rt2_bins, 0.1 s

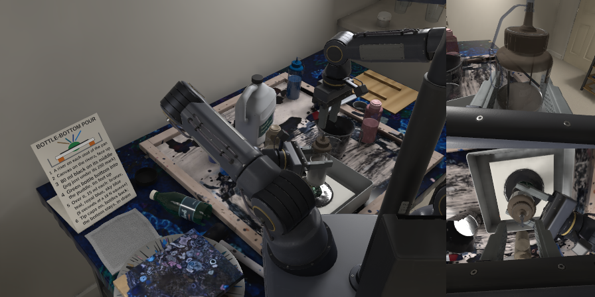R 398 44 1106, 0 0 -100, -65 76 0, 37. L 402 34 967, 21 -97 -9, -98 -21 0, 54. Base. Camera -615 325 1854, 76 1 -64, 1 -100 0

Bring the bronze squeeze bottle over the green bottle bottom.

0 128 128 127 128 128 128 170 128 128 128 128 128 128 143 128 128 128
